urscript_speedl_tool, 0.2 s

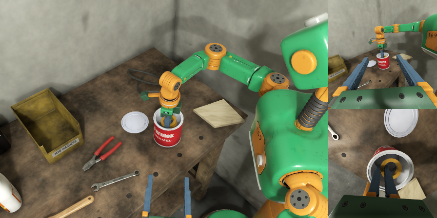R 39 814 606, 1 100 2, 23 -2 97, 10. L 32 650 308, 6 7 100, 100 1 -6, 80. Camera 905, 2 76 64, 100 -3 0

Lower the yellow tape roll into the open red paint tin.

speedl(in_tool([-0.001, -0.005, 0.153, 0.00, 0.00, 0.00]), a=5) # right
rq_move(254) # right
speedl(in_tool([0.000, 0.000, 0.000, 0.00, 0.00, 0.00]), a=5) # left
rq_move(0) # left
